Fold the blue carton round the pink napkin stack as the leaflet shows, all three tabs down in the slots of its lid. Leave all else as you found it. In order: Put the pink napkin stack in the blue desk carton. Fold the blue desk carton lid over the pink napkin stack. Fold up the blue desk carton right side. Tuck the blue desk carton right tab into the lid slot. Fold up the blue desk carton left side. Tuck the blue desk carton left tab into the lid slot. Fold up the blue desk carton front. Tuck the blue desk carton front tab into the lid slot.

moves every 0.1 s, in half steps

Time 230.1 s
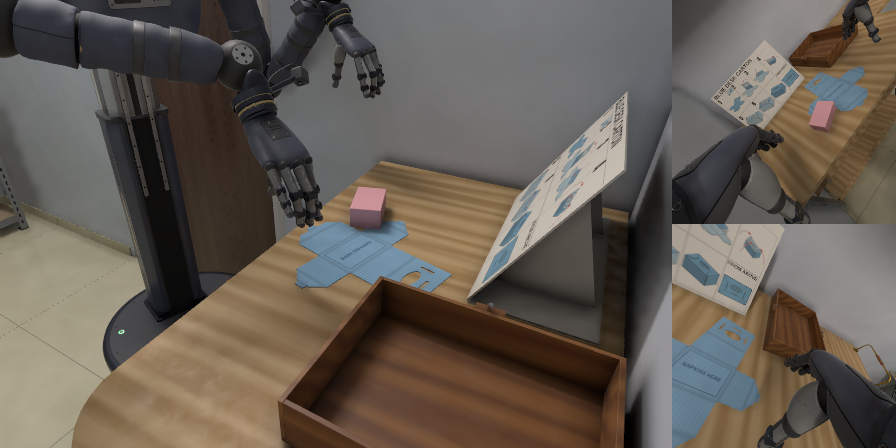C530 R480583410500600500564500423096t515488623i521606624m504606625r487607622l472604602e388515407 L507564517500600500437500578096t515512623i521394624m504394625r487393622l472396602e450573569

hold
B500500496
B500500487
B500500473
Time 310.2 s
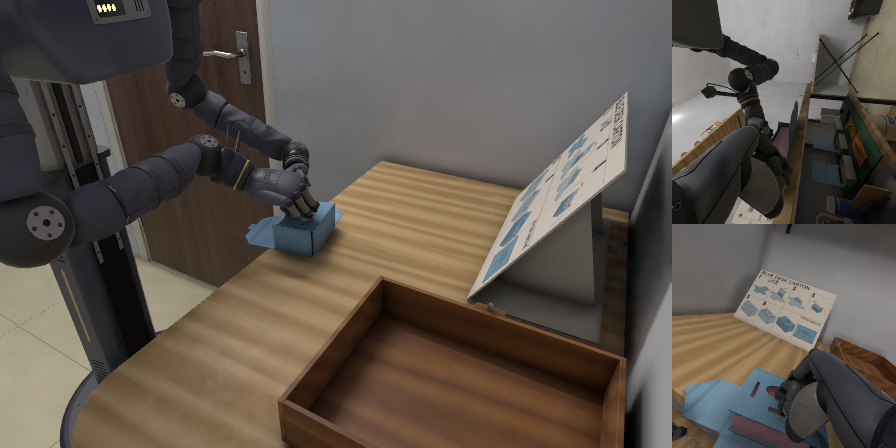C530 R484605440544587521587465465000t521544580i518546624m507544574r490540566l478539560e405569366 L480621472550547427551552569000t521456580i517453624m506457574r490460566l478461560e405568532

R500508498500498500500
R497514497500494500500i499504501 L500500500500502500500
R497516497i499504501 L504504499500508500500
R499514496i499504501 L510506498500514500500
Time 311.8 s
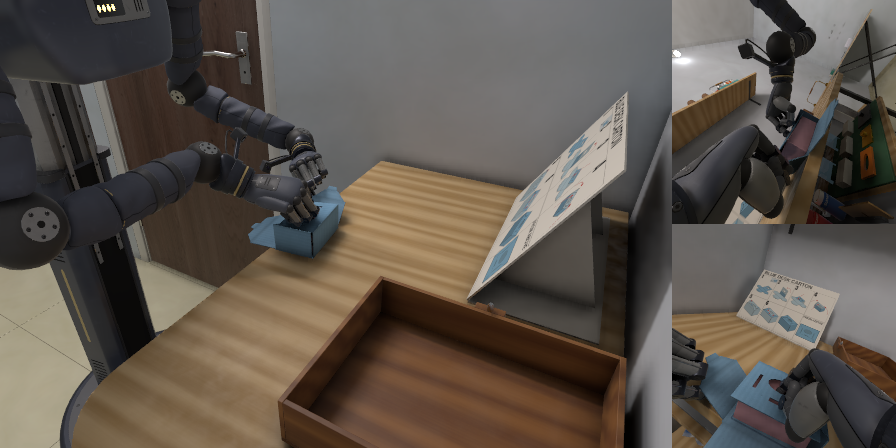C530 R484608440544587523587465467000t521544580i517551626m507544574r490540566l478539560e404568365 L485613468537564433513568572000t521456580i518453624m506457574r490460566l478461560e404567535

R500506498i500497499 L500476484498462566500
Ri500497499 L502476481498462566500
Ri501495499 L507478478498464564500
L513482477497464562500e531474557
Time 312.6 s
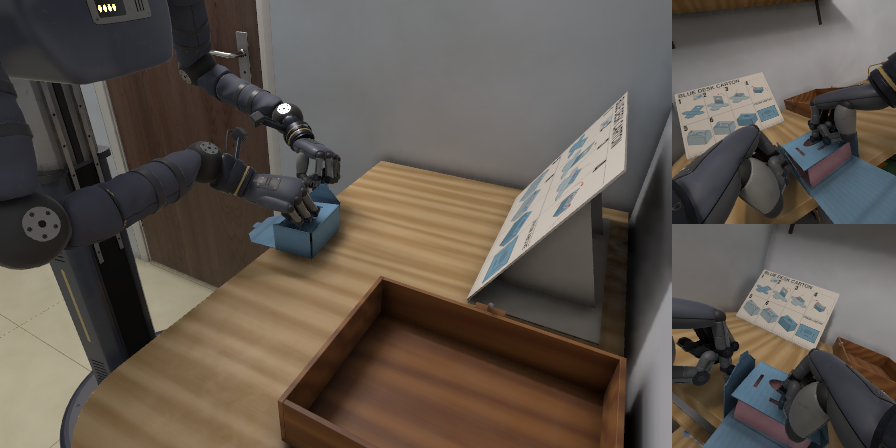C530 R484608440544587522587464467000t521544580i517548624m507544574r490540566l478539560e404568365 L487605460501581441427541554000t521456580i517451625m506457574r490460566l478461560e409559549

L513486485497470552500i500501500e476538436
L510492492500478537500e488526455
hold
hold
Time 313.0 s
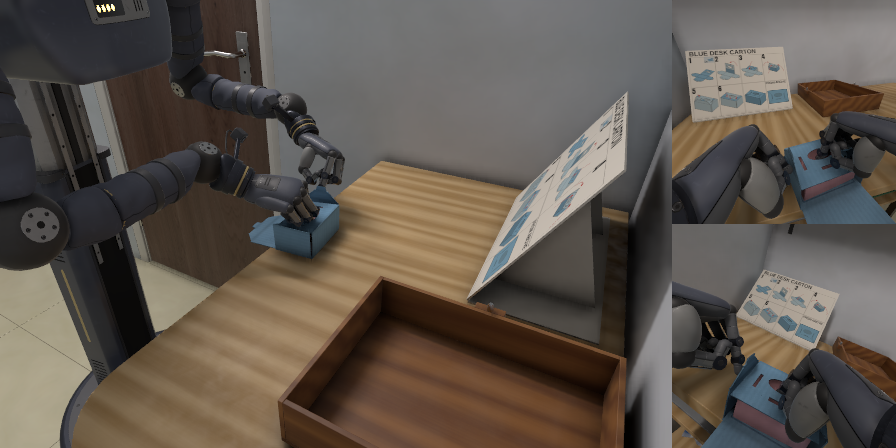C530 R484608439544587523587465467000t521544580i517548625m507544574r490540566l478539560e404568365 L489603458489579440411520542000t521456580i517452624m506457574r490460566l478461560e406564540

hold
hold
L509484494500510500500
L518470490500518500500
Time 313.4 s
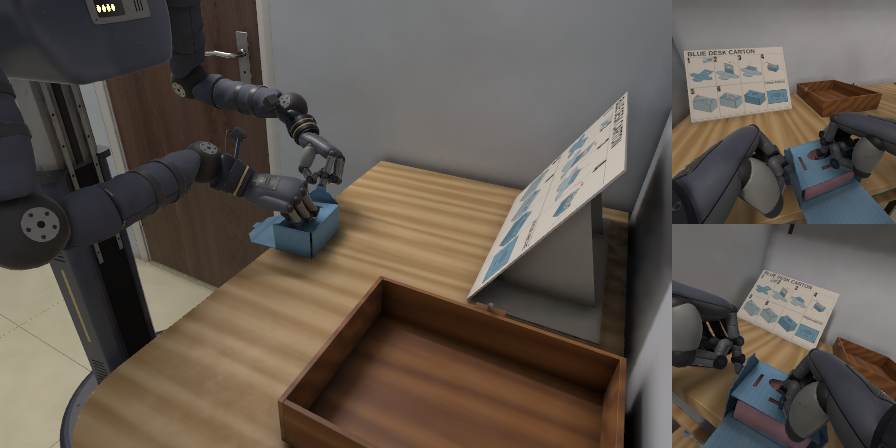C530 R484608439544587523587464467000t521544580i517548625m507544574r490540566l478539560e404568365 L489603458489579440412520542000t521456580i517452625m506457574r490460566l478461560e408564541

Ri500498499 L514468491500514500500i500501500
L505474493
L496484491
Ri499500500 L493492487i500499500
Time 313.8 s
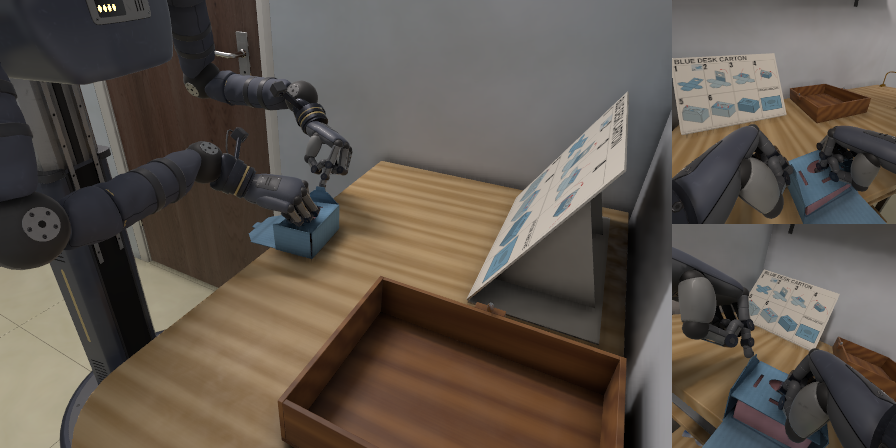C530 R484608439544587523587464467000t521544580i517547624m507544574r490540566l478539560e404568365 L491596456484579441415520549000t521456580i517453624m506457574r490460566l478461560e413564542

Ri500499500 L493500487
Ri500501500 L495502489
L498504492
L499506494
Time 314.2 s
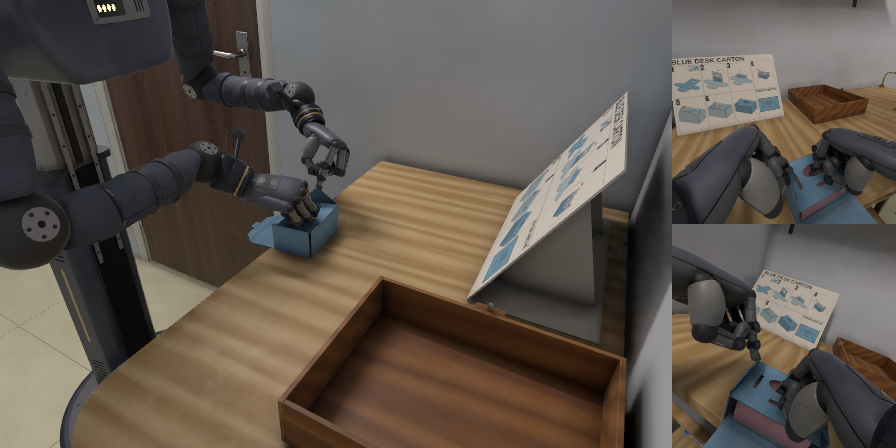C530 R484608439544587523587465467000t521544580i517548624m507544574r490540566l478539560e404568365 L490596453484579441415520549000t521456580i518454624m506457574r490460566l478461560e413565541

Ri500498500 L497506497
Ri500497499 L497506497i499497501
L499506496i499496501
Ri500499500
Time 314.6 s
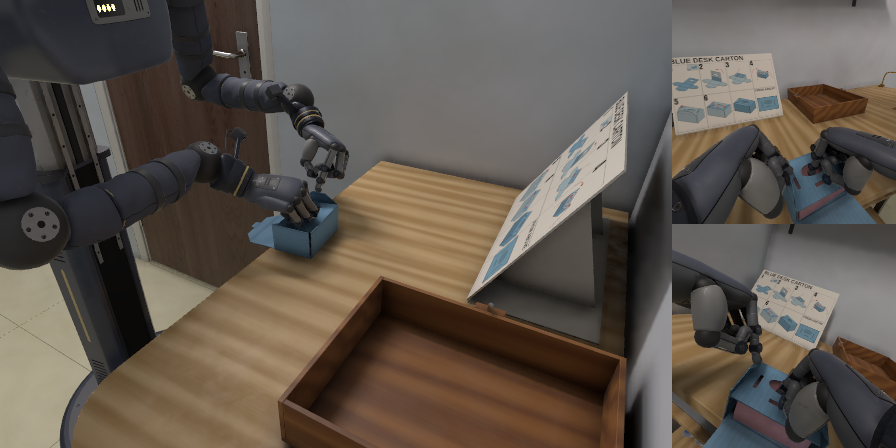C530 R484608439544587523587465467000t521544580i517547624m507544574r490540566l478539560e404568365 L489597453484579441415520549000t521456580i518454624m506457574r490460566l478461560e412566540

Ri500499500 L500506498
L500508498
L500510498i499495502
hold
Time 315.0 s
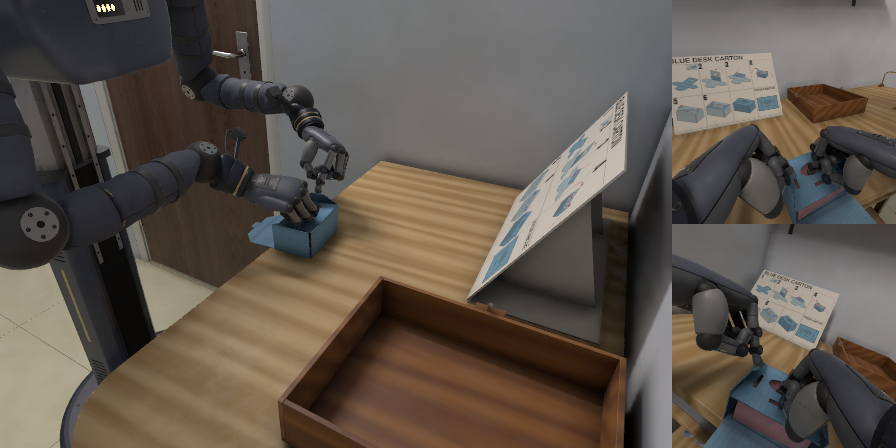C530 R484608439544587523587464467000t521544580i517548625m507544574r490540566l478539560e404568365 L489598452484579441415520549000t521456580i517454624m506457574r490460566l478461560e412566540

L500506500i499495502
hold
hold
hold
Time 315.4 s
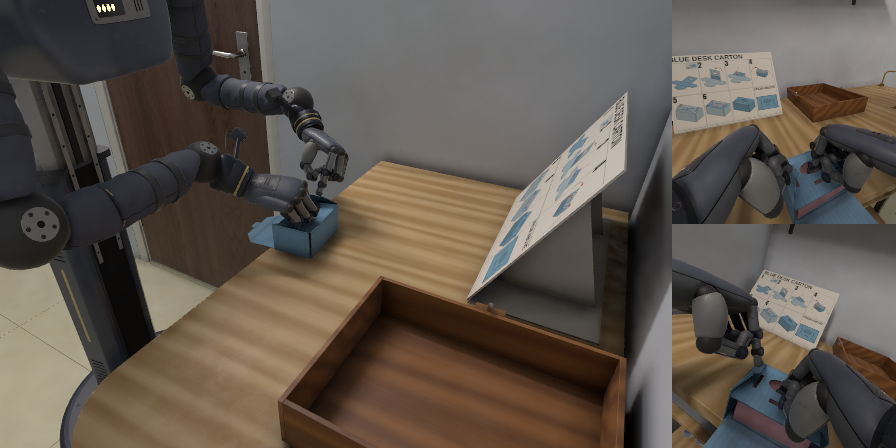C530 R484608439544587523587465467000t521544580i517548625m507544574r490540566l478539560e404568365 L489599452484579441415520549000t521456580i517451625m506457574r490460566l478461560e412566540

L502500500i499497501
L500498502
L501494506i500498500
L501492506
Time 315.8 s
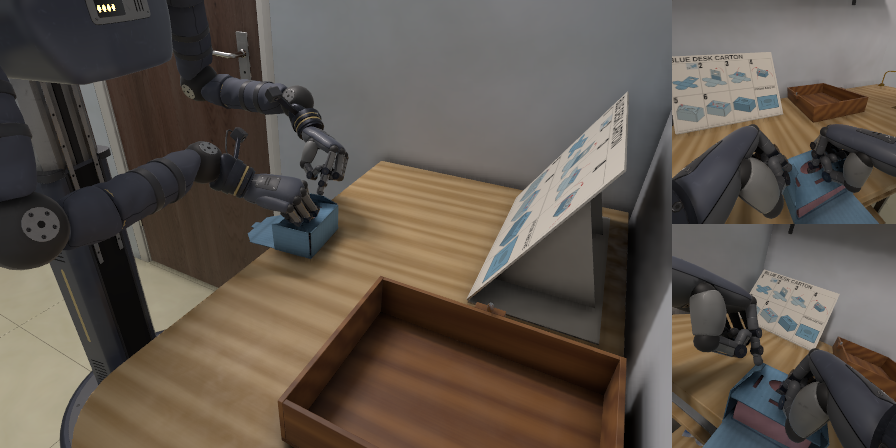C530 R484608439544587523587465467000t521544580i517548625m507544574r490540566l478539560e404568365 L489598453484579441415520549000t521456580i517448626m506457574r490460566l478461560e412565540

L501492504i500499500
Li500501500
Li500502500
hold
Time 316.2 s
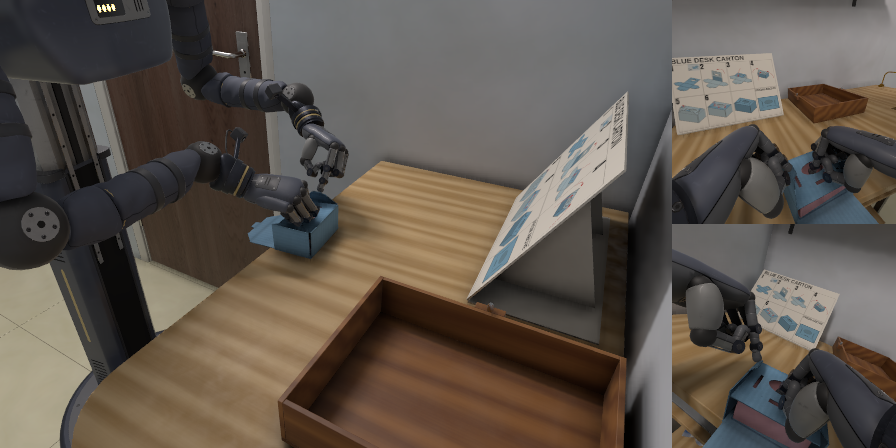C530 R484608439544587523587465467000t521544580i517548625m507544574r490540566l478539560e404568365 L489597454484579441415520549000t521456580i517449626m506457574r490460566l478461560e412565541

hold
L499500496i500502499
Ri500499500 L499498494i500502499
L496498493i500502499
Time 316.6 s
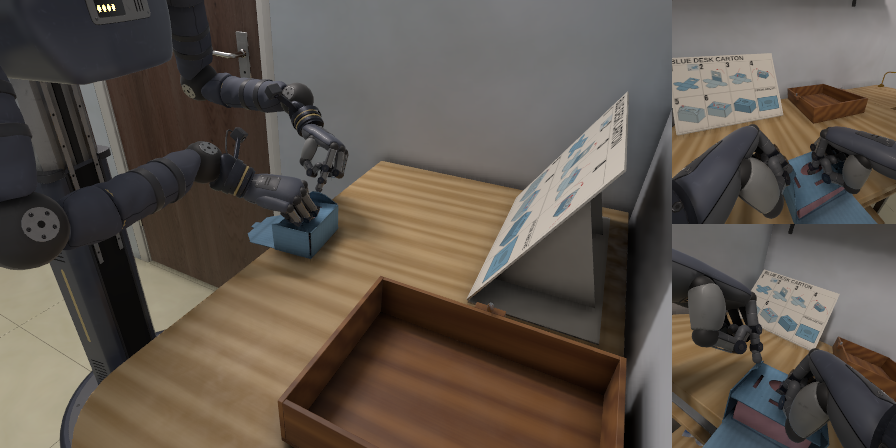C530 R484608439544587523587465467000t521544580i517548624m507544574r490540566l478539560e404568365 L489597453484579441415520549000t521456580i517452625m506457574r490460566l478461560e412565541

L496500493i500498501
L497502495
L500504498i500499501
L502506500i500503499
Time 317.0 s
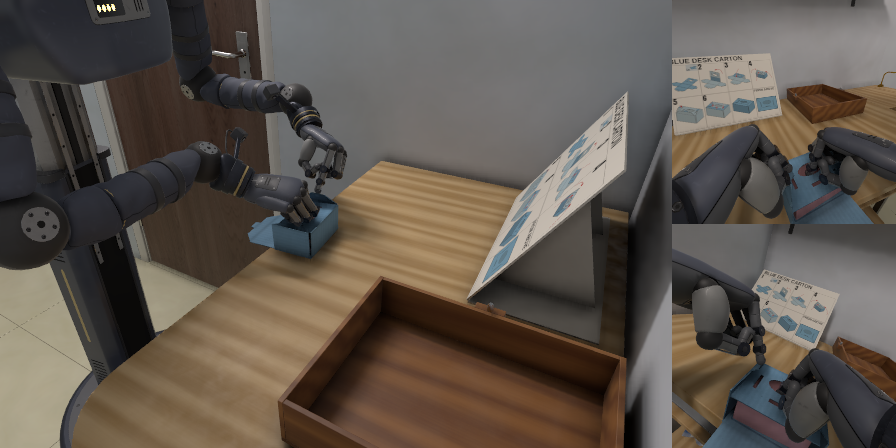C530 R484608439544587523587465467000t521544580i517547624m507544574r490540566l478539560e404568365 L488597452484579441415520549000t521456580i517450625m506457574r490460566l478461560e412566540

L502508500
L500508500i500503499
Ri500501500 L500508500
L500508500
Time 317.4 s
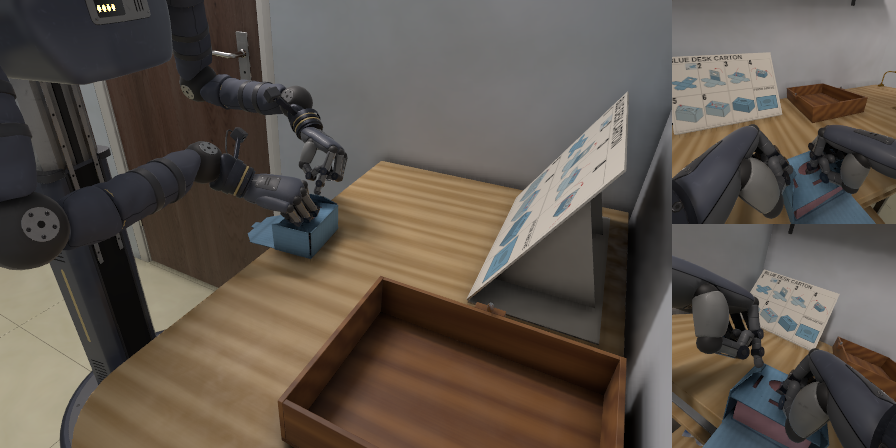C530 R484608439544587523587465467000t521544580i517547624m507544574r490540566l478539560e404568365 L488598452484579441415520549000t521456580i517453624m506457574r490460566l478461560e412566540

L500506500
Ri499502501
Li500499500
hold
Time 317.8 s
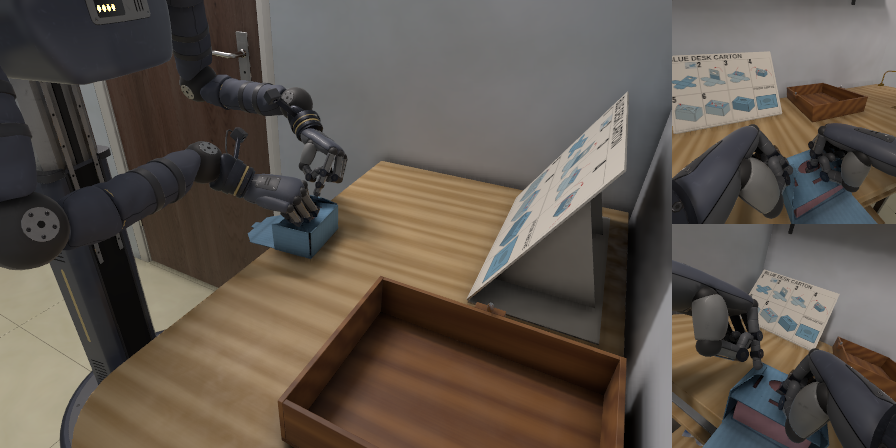C530 R484608439544587523587465467000t521544580i517547624m507544574r490540566l478539560e404568365 L488599452484579441415520549000t521456580i517453624m506457574r490460566l478461560e412566540

hold
L500492502i500498501
L503484505i499497501
L506478509i499498501
